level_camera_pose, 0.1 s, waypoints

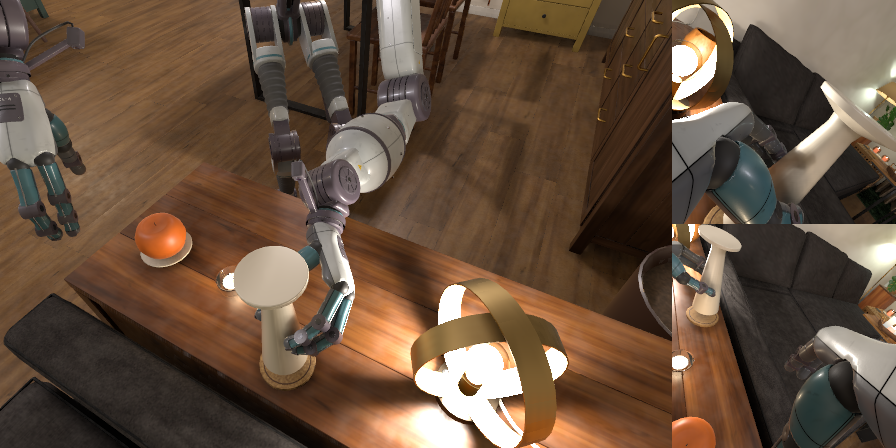R -414 421 447, 0 100 0, 29 0 -96, 119, tips 21 -14 152, 30 130 154, 6 130 155. L -78 520 275, -65 34 -68, -72 0 69, 47, tips 21 -23 153, 30 -89 155, 6 -93 155. Camera 1248, 0 74 67, 100 0 0
R397605362500600500529500404119t500500500i500500500m500500500 L481630319435534432428500569047t500500500i500500500m500500500

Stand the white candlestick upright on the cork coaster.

L481634319435533432428501570032t504469493i500520495m500512497
